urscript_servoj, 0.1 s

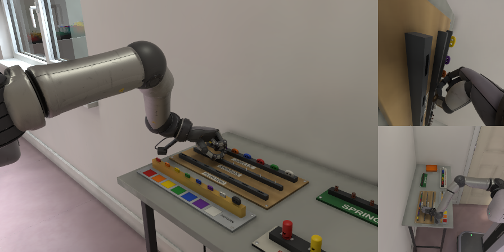R joints 99 2 40 78 50 77 -107, 601 -90 803, 15 -77 -61, 99 13 9, 0, tips 15 34 90, 17 44 92, 6 37 56, -8 35 50. Torso joints 717. Base. Camera 8 -771 1265, 54 75 -38, 80 -60 -5
servoj([1.7238, 0.0332, 0.6978, 1.3560, 0.8720, 1.3499, -1.8668])
rq_move(255)
set_thumb([0.015, 0.034, 0.090])
set_index([0.017, 0.044, 0.092])
set_middle([0.006, 0.037, 0.056])
set_ring([-0.008, 0.035, 0.050])
set_torso([0.717])
set_base([0.000, 0.000, 0.0000])

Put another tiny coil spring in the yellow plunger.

servoj([1.7429, 0.0391, 0.7032, 1.3727, 0.8798, 1.3550, -1.8729])
set_thumb([0.015, 0.036, 0.089])
set_index([0.017, 0.042, 0.090])
